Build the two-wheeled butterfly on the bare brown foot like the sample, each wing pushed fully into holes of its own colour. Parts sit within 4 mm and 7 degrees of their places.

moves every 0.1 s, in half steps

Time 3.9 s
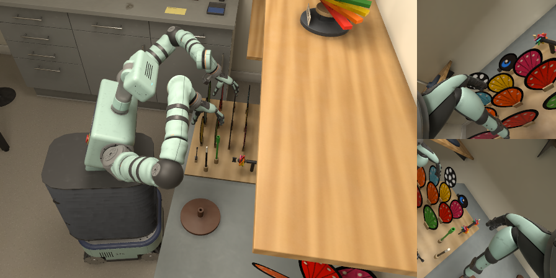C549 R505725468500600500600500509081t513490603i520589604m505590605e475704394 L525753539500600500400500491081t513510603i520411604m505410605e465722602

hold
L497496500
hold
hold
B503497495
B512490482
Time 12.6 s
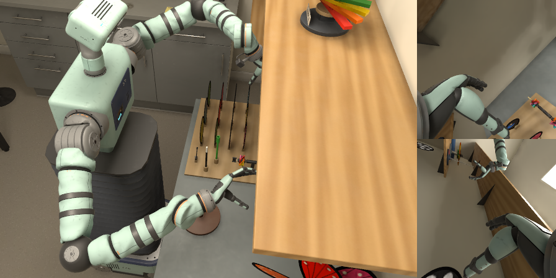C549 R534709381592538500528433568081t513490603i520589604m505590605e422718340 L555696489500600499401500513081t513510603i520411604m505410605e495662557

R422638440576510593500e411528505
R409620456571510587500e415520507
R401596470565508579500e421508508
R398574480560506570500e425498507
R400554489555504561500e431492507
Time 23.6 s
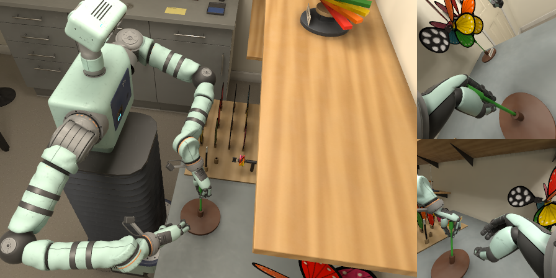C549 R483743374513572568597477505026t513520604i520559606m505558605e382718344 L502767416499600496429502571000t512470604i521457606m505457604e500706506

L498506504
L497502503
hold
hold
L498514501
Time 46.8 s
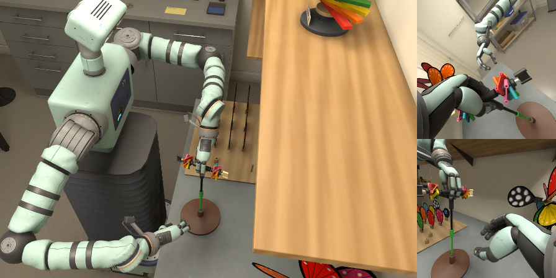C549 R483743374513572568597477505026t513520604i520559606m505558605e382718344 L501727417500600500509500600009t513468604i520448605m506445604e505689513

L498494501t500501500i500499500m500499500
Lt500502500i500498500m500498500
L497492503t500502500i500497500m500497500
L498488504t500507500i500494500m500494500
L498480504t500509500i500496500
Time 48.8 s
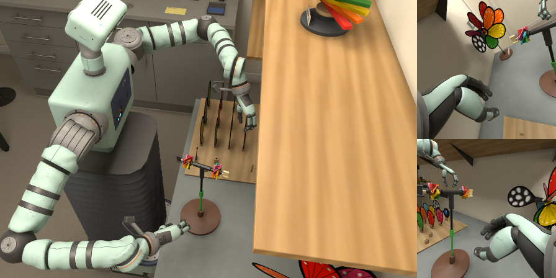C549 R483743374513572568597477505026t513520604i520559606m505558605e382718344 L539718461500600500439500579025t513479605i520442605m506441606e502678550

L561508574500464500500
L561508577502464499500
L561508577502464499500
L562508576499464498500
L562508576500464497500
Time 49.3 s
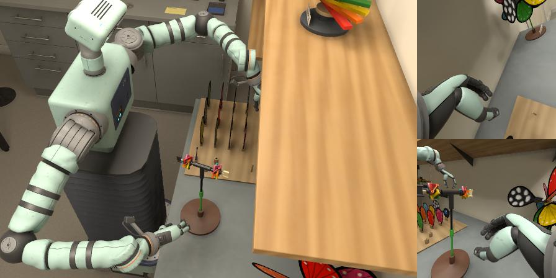C549 R483743374513572568597477505026t513520604i520559606m505558605e382718344 L557721482500600500415500553025t513479605i520442605m506441606e498679558

L559508575502464499500
L557508572500466500500
L555508566499468498500
L542504554500474497500
L528502537502482499500
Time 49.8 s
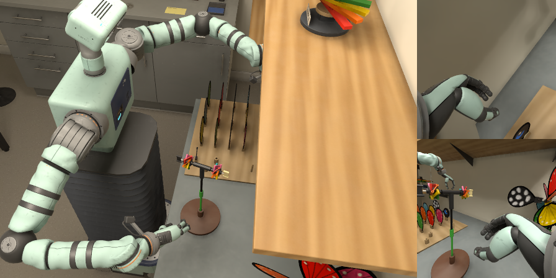C549 R483743374513572568597477505026t513520604i520559606m505558605e382718344 L573724500501600500403501525025t513479605i520442605m506441606e498680560

L512500518
hold
hold
hold
hold
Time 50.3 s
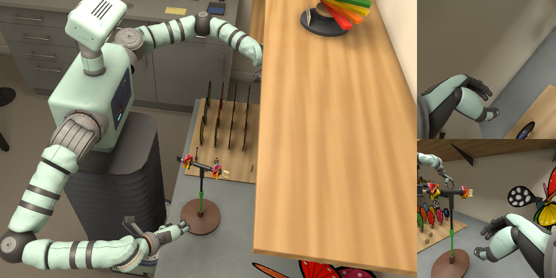C549 R483743374513572568597477505026t513520604i520559606m505558605e382718344 L575724502501600500402501522025t513479605i520442605m506441606e498680559

B496498502
B486491509
B473482517
B464476522
B461474524
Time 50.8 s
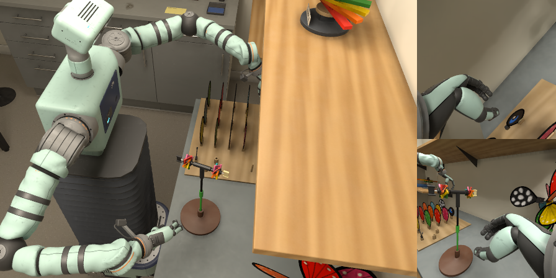C549 R475742372510572568597477511026t513520604i520559606m505558605e376718338 L559725505501600500401501517025t513479605i520442605m506441606e482680559

L489490493 B464476521
B474483515
B489493507
hold
hold
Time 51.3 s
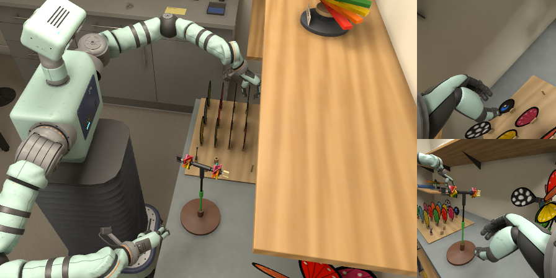C549 R469743369507572569596477514026t513520604i520559606m505558605e371718330 L548725505501600500401500513025t513479605i520442605m506441606e466681555

hold
hold
L482486491500500497500
L489490496
hold
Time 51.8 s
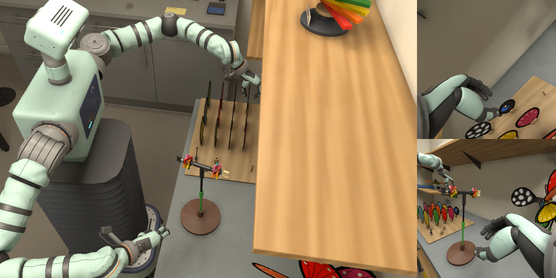C549 R468743368507572569596476514026t513520604i520559606m505558605e371718330 L547724505501600500401501513025t513479605i520442605m506441606e466680555

hold
hold
hold
hold
hold
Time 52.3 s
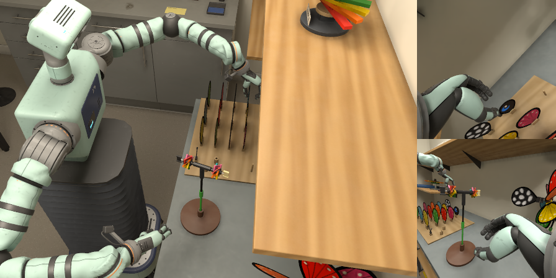C549 R469743369507572569596477514026t513520604i520559606m505558605e371718330 L548724505501600500401501513025t513479605i520442605m506441606e466680555

hold
hold
R504488505496496495500 L500520503
R506476508491492489500 L498544501
R506464511486488483500 L498562501
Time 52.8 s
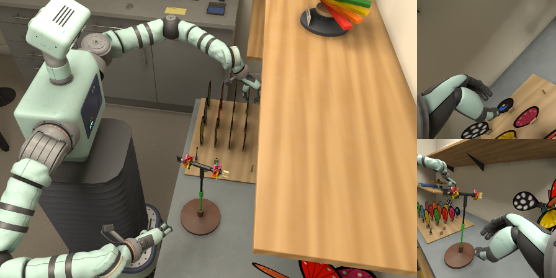C549 R470740369508575566594472520026t513520604i520559606m505558605e372718330 L548731505501600500401501513025t513479605i520442605m506441606e467683555

R507456512482486478500 L496574501
R510452512481484477500 L496580501
R511450514481484477500 L497582500
R511450514481484474500 L497582500
R512452511481484474500 L497578503499498498500
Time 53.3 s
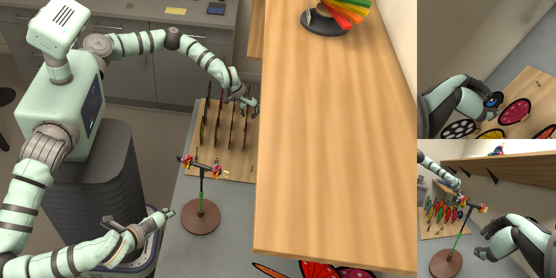C549 R473729372516582554583459538026t513520604i520559606m505558605e377716328 L548752505501600500401501513025t513479605i520442605m506441606e467695554

R511452514481482477500 L496562501
R511450514481482477500 L497542500
R510452512480484475500 L498520501
R510452512480484475500 L497504503500500500500
R510452512481484474500
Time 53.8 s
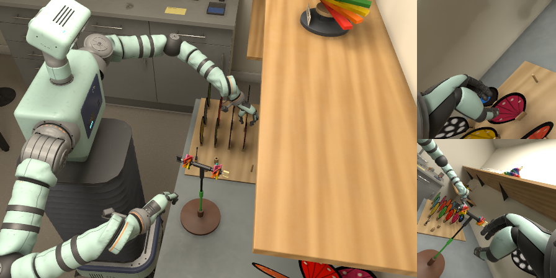C549 R477716375528587541565451559026t513520604i520559606m505558605e385714326 L548763505501600500401501512025t513479605i520442605m506441606e467701552

R510452512483484476500
R510452512481482477500
R511452514480482475500
R511454514480484475500
R510454512481484474500
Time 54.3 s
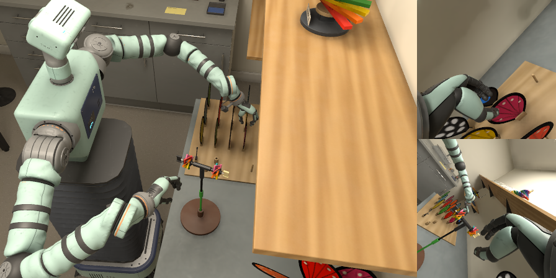C549 R482702378544585529539452579026t513520604i520559606m505558605e394710324 L548762505501600500401501512025t513479605i520442605m506441606e467701552

R510452512481484474500
R510452512481484477500
R510454512481484477500
R510454512480484475500 L498498501
R510454512480482475500
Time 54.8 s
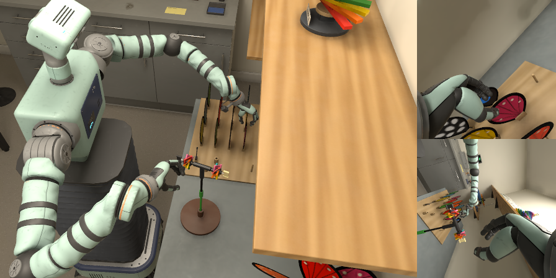C549 R486690380559578522515462591026t513520604i520559606m505558605e403704323 L548763505501600500401501512025t513479605i520442605m506441606e467701552

R510454512483482476500
R509454511483484476500
R508458509482486478500
R505468509486490483500
R504476507491492489500
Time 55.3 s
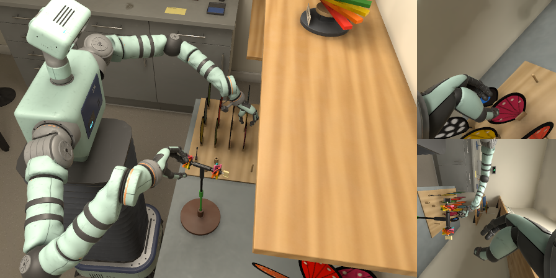C549 R489679383570569519497476597026t513520604i520559606m505558605e411698324 L548763505501600500401501512025t513479605i520442605m506441606e467701552

R501486504498496494500
hold
R496498501499500498500
hold
R497496503500500500500
hold
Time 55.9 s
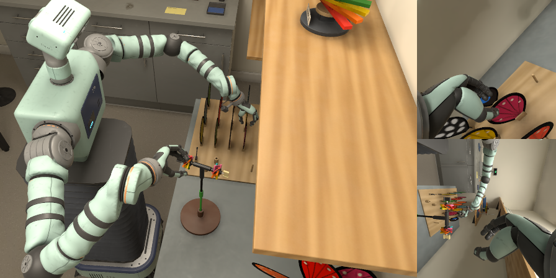C549 R490678383571567520495477597026t513520604i520559606m505558605e413698324 L548763505501600500401501512025t513479605i520442605m506441606e467701552

L498508501t500494500i500505500m500506500
L498530501
L498552501i500505500m500506500e502526483
L498568501t500495500i500505500m500506500e502534477
L498566501t500495500i500505500m500506500e501538476
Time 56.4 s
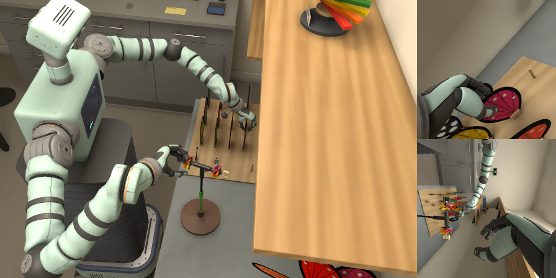C549 R490678383571567520495477597026t513520604i520559606m505558605e413698324 L548774505501600500401501512013t513473605i520448605m506449606e467706549

L498554501t499495500i500505500m500506500e501532479
L498532501t499495500i500506500m500506500
Lt500495500i500506500m500506500
Lt500494499i500506499m500502499
Lt503478490i497510495m499511493
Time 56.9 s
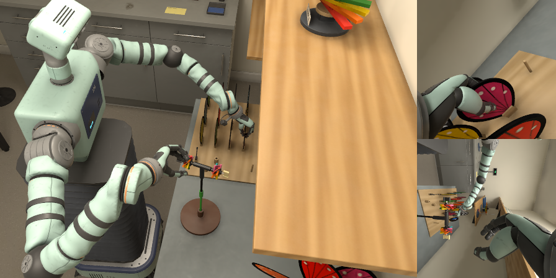C549 R490678383571567520495477597026t513520604i520559606m505558605e413698324 L548782505501600500401501512001t513468605i520455606m506455607e467711546

Lt507460472i495519489m497520485
R498498501 L498498501t511452454i493526482m495527478
Lt510453456m495526480
Li494527482m496527479
Li493527482
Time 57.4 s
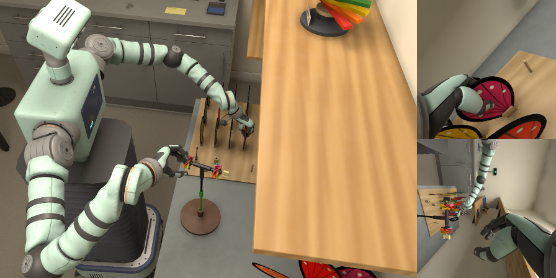C549 R490679383571567520495477597026t513520604i520559606m505558605e413698324 L549782505501600500401501512000t513465604i519456605m505456605e467711546

hold
hold
L494498502
hold
hold
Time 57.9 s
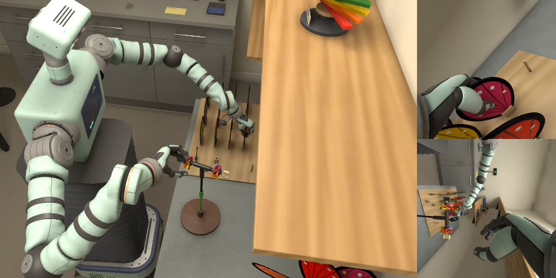C549 R490679383571567520495477597026t513520604i520559606m505558605e413698324 L548782505501600500401502512000t513465604i520456605m505456605e467711547

hold
L496480501
L496462501
L497448503
L497436500
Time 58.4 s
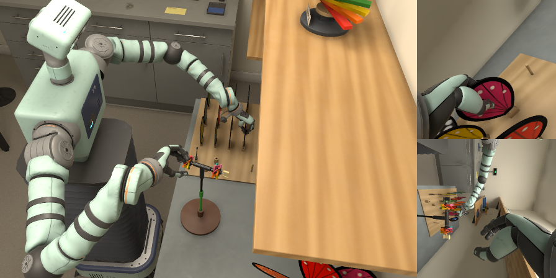C549 R490679383571567520495477597026t513520604i520559606m505558605e413698324 L548776505502600500401502512000t513465604i520456605m505456605e467707549

L497418500
L498404501
L498398501
L497396500
L496396495500502500500e501442507
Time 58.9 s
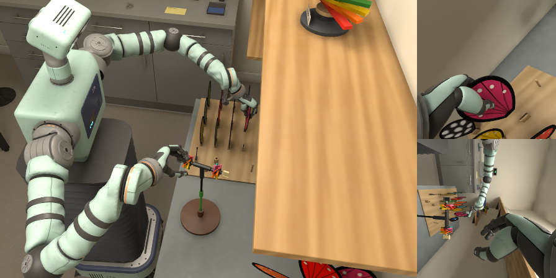C549 R490679383571567520495477597026t513520604i520559606m505558605e413698324 L548750505501600500401502512000t513465604i520456605m505456605e467694554

L494396492497504500500
L488398482494508499500
L483406470492512499500
L480414457487516497500
L474422443485520497500
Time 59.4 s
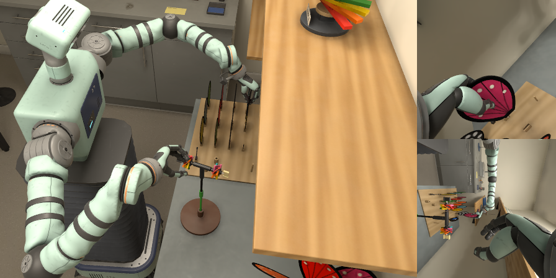C549 R490679383571567520495477597026t513520604i520559606m505558605e412698324 L545724497503600493402504521000t513465604i520456605m505456605e466682556

L468432436480524498500
L466444430480528498500
L465454425479528497500
L465460425477528498500
L463464424477528498500
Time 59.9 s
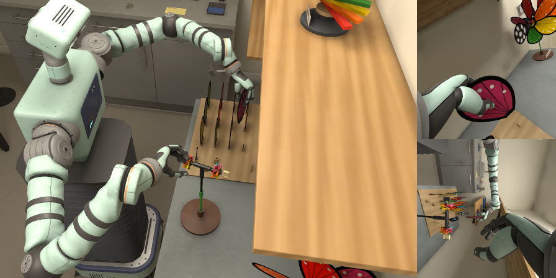C549 R490679383571567520495477597026t513520604i520559606m505558605e412698324 L536709477501597474411513544000t513465604i520456605m505456605e467680554

L463464424478528495500
L463464424478528495500
L465464425477528498500
L463464424477528498500
L465464423479528497500
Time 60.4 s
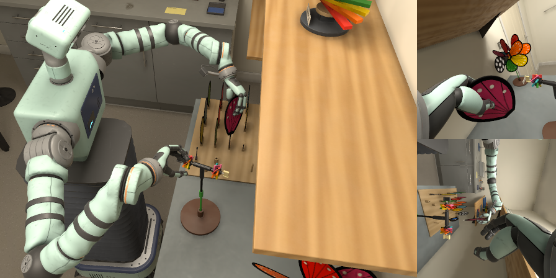C549 R490679383571567520495477597026t513520604i520559606m505558605e412698324 L526700454495589456426526562000t513465604i520456605m505456605e471684547

L468468423481526495500
L471474423482522497500e517512455
L476482427487514500500e518504449
L483488431492508499500
L487494446496504498500
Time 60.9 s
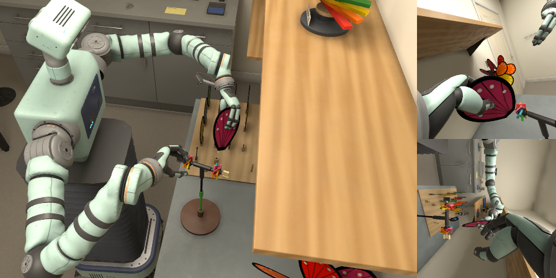C549 R490679383571567520495477597026t513520604i520559606m505558605e413698324 L519694432487583446438536570000t513465604i520456605m505456605e476687534

L491498461
L495496481t509454458m496528478
hold
L497498503
hold
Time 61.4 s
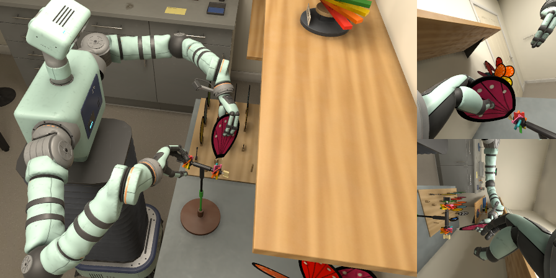C549 R490679383571567520495477597026t513520604i520559606m505558605e413698324 L518694427488583445438537570000t513465604i520456605m506456605e476686530

hold
hold
L497502503503502500500
L498508501506504501500
L497510500
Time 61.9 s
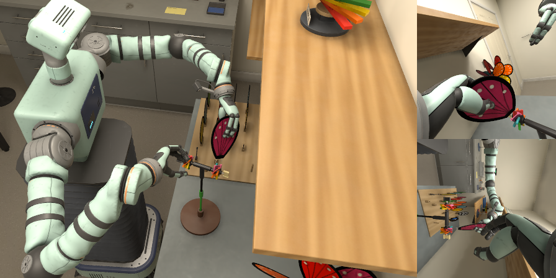C549 R490679383571567520495477597026t513520604i520559606m505558605e413698324 L518696426486584448440535572000t513465604i520456605m506456605e477687529

L496508498
L497504500
hold
hold
hold
L498498501500502500500
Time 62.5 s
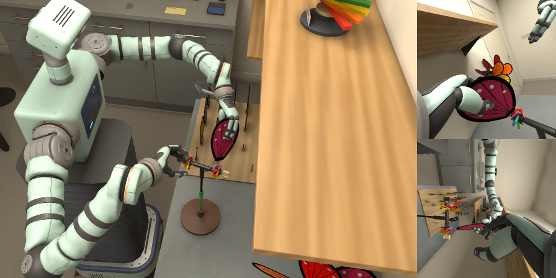C549 R490679383571567520495477597026t513520604i520559606m505558605e413698324 L518697426486584448440535572000t513465604i520456605m506456605e477687528

L497502500502502499500
L496504498
L495506497
L495508497
L493510495
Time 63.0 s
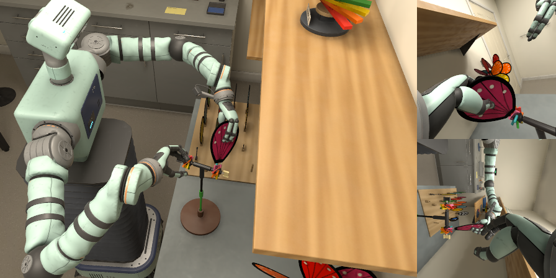C549 R490679383571567520495477597026t513520604i520559606m505558605e413698324 L518699425486585448440534572000t513465604i520456605m506456605e477688527

hold
hold
hold
L496494495506500498500
L494490489512500495500
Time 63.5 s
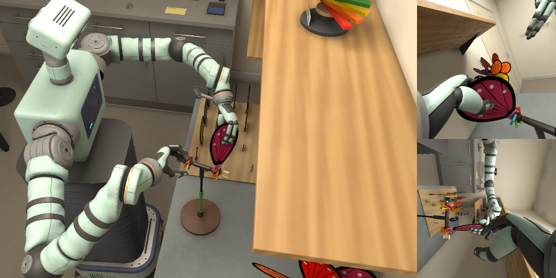C549 R490679383571567520495477597026t513520604i520559606m505558605e413698324 L518700424487586450441534573000t513465604i520456605m506456605e477688526

L490488482521500494500
L487484477528500490500
L486484473530500489500
L487486472530498489500
L487488472531500487500
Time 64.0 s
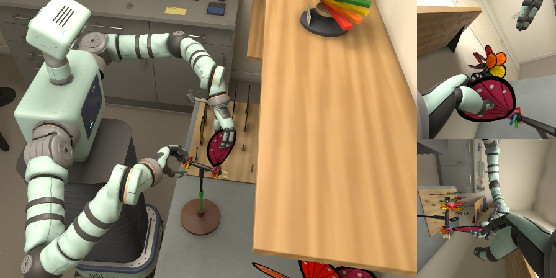C549 R490679382571567520495477597026t513520604i520559606m505558605e413698324 L515697417495596472443520579000t513465604i520456605m506456605e477675515

L486490473531500487500
L486492473530500489500
L487494475528500490500
L489500480521500491500
L491508486513500494500
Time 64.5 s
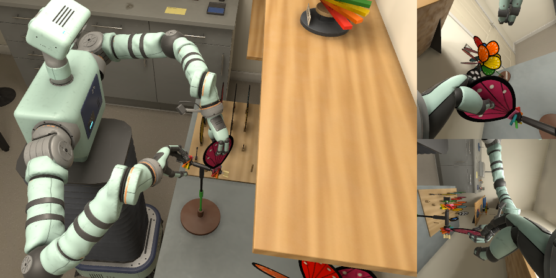C549 R490679382571567520495477597026t513520604i520559606m505558605e413698324 L513697410504600499444504583000t513465604i520456605m506456605e474666500

L493514495
L497520503
L498520504500500500500
L498516504t511454456m496527479
hold
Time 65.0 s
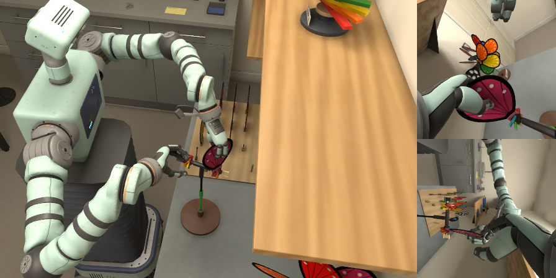C549 R489678383571567520495477597026t513520604i520559606m505558605e413698324 L513698409506600501444502583000t513464603i520456605m506456605e473665498

hold
L498514504
L498506507498500501500
L498496510494500502500
L501496517487500506500
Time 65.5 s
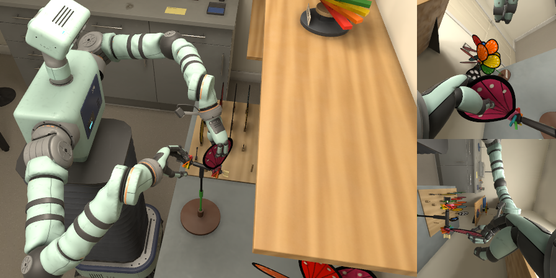C549 R490679382571567520495477597026t513520604i520559606m505558605e413698324 L513697410505600499444504582000t513464603i520456605m506456605e474665499

L505498525479500506500
L506502529475502507500
R495496504 L506502529475502510500
L503504523479500509500
L501504514485500504500
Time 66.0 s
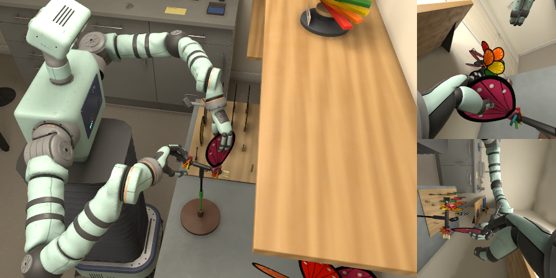C549 R490678383571567520495477597026t513520604i520559606m505558605e413698324 L515698416498598479443516581000t513464603i520456605m506456605e477672511

L499502508493500504500
hold
hold
hold
L497496503
hold
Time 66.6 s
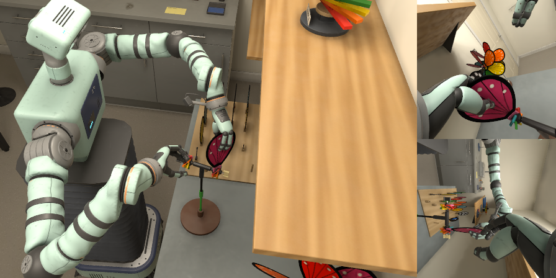C549 R490679383571567520495477597026t513520604i520559606m505558605e413698324 L515698416497597477443517580000t513464603i520456605m506456605e477673512

L497498503
hold
Lt508456463i494524485m497524482
Lt502478490i497511495m499511494
L497500503t500501500i500499500m500501500
Lm499499500
Lt500501500i500498500m498499500
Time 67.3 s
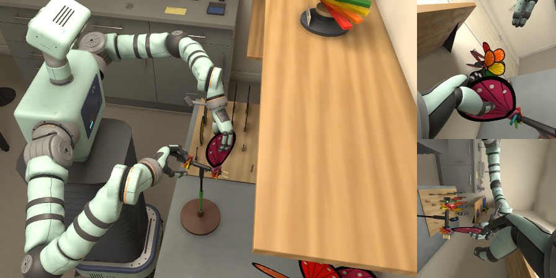C549 R490679383571567520495477597026t513520604i520559606m505558605e413698324 L515698416497597477443517580001t513467604i520454605m506454606e477673512

L497500503t501501499m499498499
Lt501504499i500496499m500496499
Lt500511500i500490500m500489499
L497498503t500513501i500488500m500488500
Lt499509501i500492500m499492500
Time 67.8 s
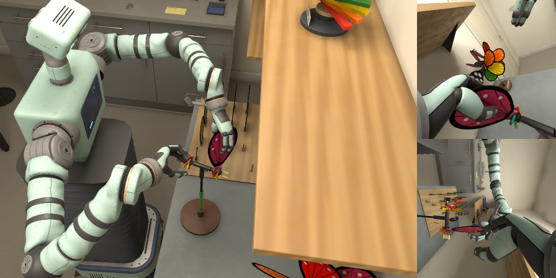C549 R490679383571567520495477597026t513520604i520559606m505558605e413698324 L515698416496597477443517580022t513478604i520443605m506443605e477674512

Li500497500
hold
hold
L497494503
L498492504
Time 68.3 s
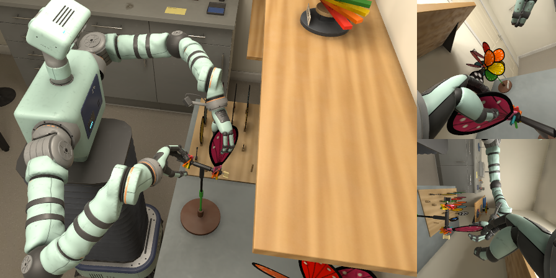C549 R490679383571567520495477597026t513520604i520559606m505558605e413698324 L515698416496597477443517580026t512480604i520442605m505441605e477674512

L498486504
L498478507
L499466508
L500452510
L500442510
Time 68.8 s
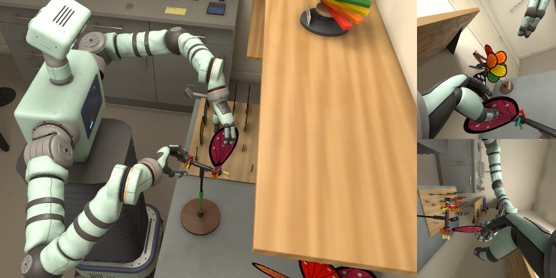C549 R490679383571567520495477597026t513520604i520559606m505558605e413698324 L515689417496597477443517580026t512480604i520442605m505441605e476670512

L503434513
L506430523
L511430535
L519458562
L525494588
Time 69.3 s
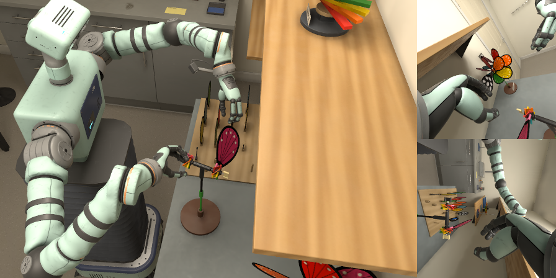C549 R489679382571567520495477597026t513520604i520559606m505558605e413698324 L520675428497597477443517580026t512480604i520442605m505441605e475663515

L527520602
L524530602500496500500
L512542596503490500500
L500552591506486501500
L485562582507480502500e478520580
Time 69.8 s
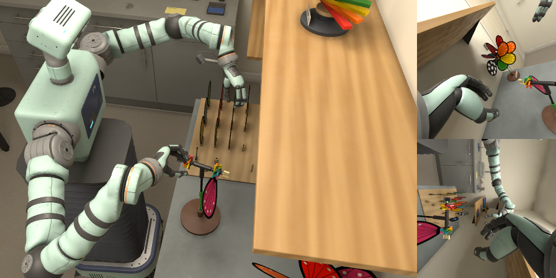C549 R490679383571567520495477597026t513520604i520559606m505558605e412698324 L524687454499598479436515575026t512480604i520442605m505441605e473671538

L476568574507476502500e471512578
L470572571508474504500e469512569
L469574569508472504500e468514562
L469574569508470504500e466514559
L468576568508470504500e466518554
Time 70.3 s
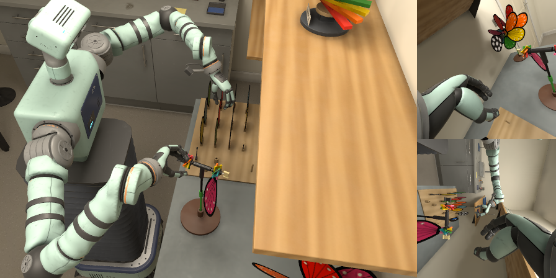C549 R490679383571567520495477597026t513520604i520559606m505558605e413698324 L516708474501599486418509556026t512480604i520442605m505441605e464675558

L466574566508472504500
L468574568508472504500
L468574568508472504500
L468576568510472502500
L469576567508472501500
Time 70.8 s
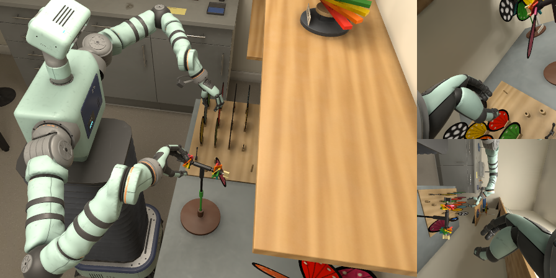C549 R490678383571567520495477597026t513520604i520559606m505558605e413698324 L509728491502600493406504535026t512480604i520442605m505441605e454680570

L468576565507472502500
L470578561507474502500
L473578556507480502500
L478580546504486502500
L482578535503492500500
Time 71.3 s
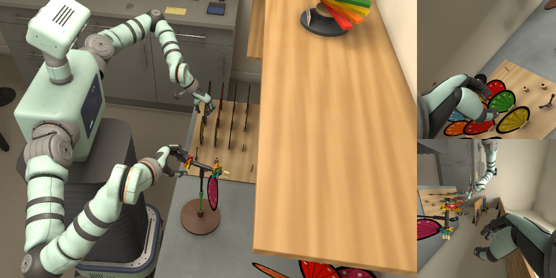C549 R490678383571567520495477597026t513520604i520559606m505558605e413698324 L501753508501600499401502513026t512480604i520442605m505441605e447689577

L488566526503496500500
L491550518
L494526508
L497506503
hold
